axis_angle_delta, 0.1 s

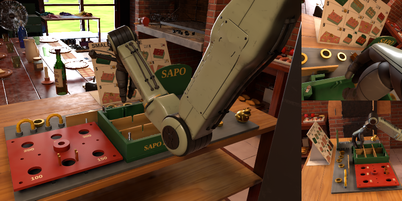R 634 125 141, 1 3 -100, 88 -48 0, 21, tips 19 36 149, 31 76 150, 8 77 150, -13 48 79. Base. Camera -282 308 522, 88 -27 -39, -28 -96 3

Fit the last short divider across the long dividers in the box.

position: 1.2 2.2 -0.2; rotation: 0.03 0.18 0.98 8.6; gripper: 2.1; thumb: 0.0 -0.1 0.0; index: 0.0 0.0 0.0; middle: 0.0 0.0 0.0; ring: 0.0 0.0 -0.1
base: 0.0 0.0 0.0
